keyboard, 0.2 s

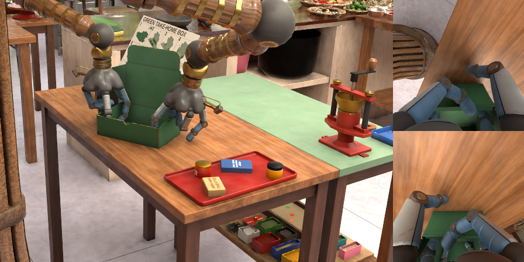R -36 697 1711, -22 97 11, -93 -17 -33, 83, tips 0 -45 179, -25 0 113, 3 58 179, -58 -2 178. L -284 698 1837, 0 100 0, -31 0 95, 81, tips 0 40 179, -25 2 116, -1 -61 179, -56 -3 183. Base. Camera 724, 1 37 93, 100 -4 0

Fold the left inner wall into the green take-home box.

R> d1 s1 x3 L> a2 r3 x1 index -1 0 -2 ring -4 2 2
